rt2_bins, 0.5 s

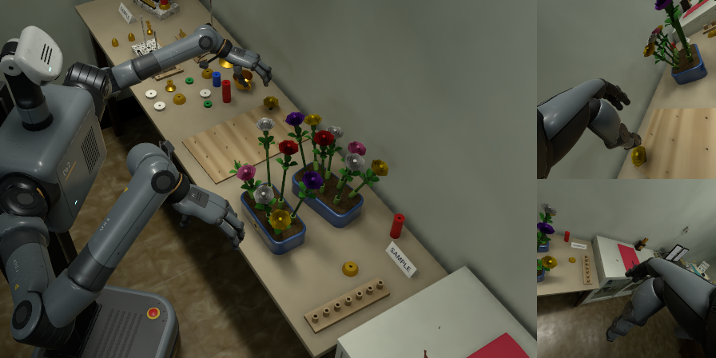R 500 -176 1260, 0 0 -100, 100 0 0, 96, tips 17 -13 122, 29 106 123, 6 107 125, -18 107 121. L 422 641 962, 35 4 -93, -94 4 -35, 61, tips 17 -8 124, 27 -85 125, 6 -85 125, -13 -40 67. Base. Camera 758 -931 2333, -12 64 -76, 98 19 1

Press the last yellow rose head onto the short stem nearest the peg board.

0 128 128 128 128 128 128 0 128 128 128 128 128 128 128 128 128 128 128 128 135 183 69 120 134 197 94 128 128 128 128 128 128 128 128 128 128 128 128 128 128 128
